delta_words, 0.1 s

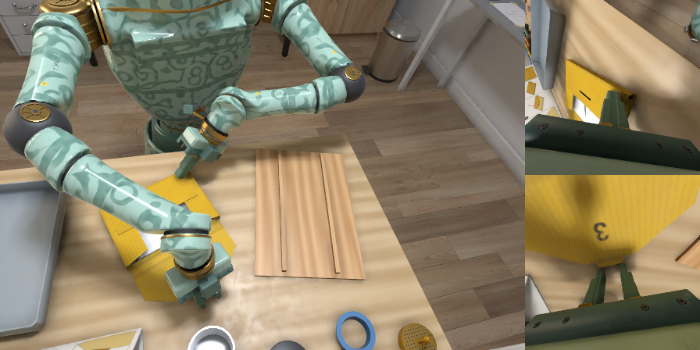R -36 682 175, 16 96 -21, 81 -1 58, 24. L -132 668 467, -55 73 -40, 60 68 42, 0. Base. Camera 1479, 9 81 58, 99 -11 0

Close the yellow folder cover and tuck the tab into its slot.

R left 2 away 2 tipaway 1 L down 9 near 1 tipaway 1 tipright 1 B500500500
